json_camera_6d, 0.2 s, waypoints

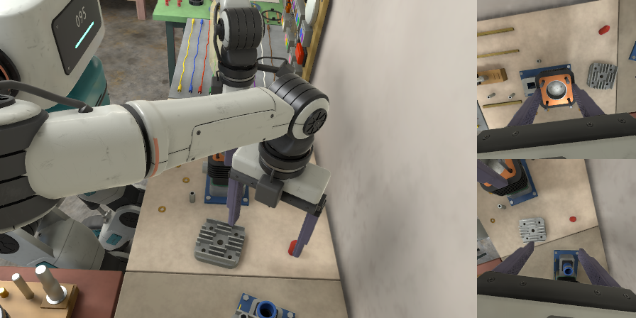R 45 122 600, -8 71 70, 88 38 -28, 108. L -16 -27 758, -8 70 71, 0 71 -71, 74. Base. Camera 644, 8 -71 -70
{"right": {"position": [0.045, 0.122, 0.600], "rotation": [0.462, -0.598, 0.655, 0.883, 0.377, -0.279], "gripper": 0.108}, "left": {"position": [-0.016, -0.027, 0.758], "rotation": [0.997, 0.057, 0.053, -0.003, 0.708, -0.706], "gripper": 0.074}, "base": [0.000, 0.000, 0.000]}

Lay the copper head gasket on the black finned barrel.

{"right": {"position": [0.045, 0.122, 0.600], "rotation": [0.462, -0.598, 0.655, 0.883, 0.377, -0.278], "gripper": 0.108}, "left": {"position": [-0.016, -0.027, 0.758], "rotation": [0.997, 0.056, 0.053, -0.003, 0.707, -0.707], "gripper": 0.089}, "base": [0.000, 0.000, 0.000]}
